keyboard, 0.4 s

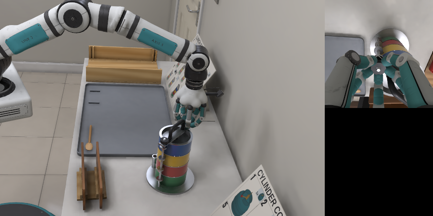R 166 778 1155, 0 100 0, -70 0 -71, 19, tips 0 -19 145, 18 -3 146, 11 13 145, -11 13 146, -17 -5 146. Base. Camera 997, 5 53 85, 100 -9 0

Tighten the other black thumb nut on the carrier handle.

> w1 z4 thumb 0 -24 14 index 33 -10 24 middle 25 25 24 ring -18 30 24 little -36 -3 24
